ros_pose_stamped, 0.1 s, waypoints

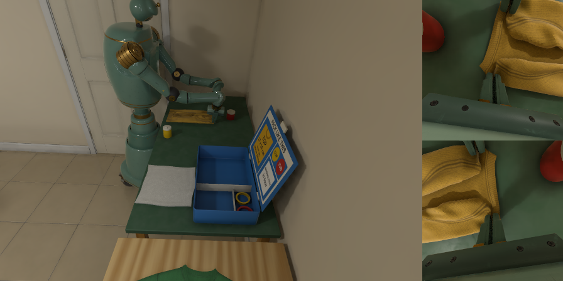R 522 -76 777, -8 21 -97, 100 1 -8, 3. L 523 53 776, -7 -21 -98, -100 2 7, 4. Base. Camera 473 -1424 1597, 2 80 -59, 100 1 5
right_pose: {position: {x: 0.5223, y: -0.0760, z: 0.7768}, orientation: {x: -0.702, y: -0.703, z: -0.046, w: 0.104}}
right_gripper: {position: 0.0035}
left_pose: {position: {x: 0.5226, y: 0.0531, z: 0.7757}, orientation: {x: 0.699, y: -0.706, z: 0.051, w: 0.099}}
left_gripper: {position: 0.0040}
base: {forward: 0.0000, left: 0.0000, turn_left: 0.000}

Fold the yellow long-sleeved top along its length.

right_pose: {position: {x: 0.5223, y: -0.0760, z: 0.7768}, orientation: {x: -0.704, y: -0.702, z: -0.047, w: 0.100}}
right_gripper: {position: 0.0000}
left_pose: {position: {x: 0.5226, y: 0.0531, z: 0.7757}, orientation: {x: 0.698, y: -0.707, z: 0.050, w: 0.101}}
left_gripper: {position: 0.0055}
base: {forward: 0.0002, left: 0.0001, turn_left: 0.000}
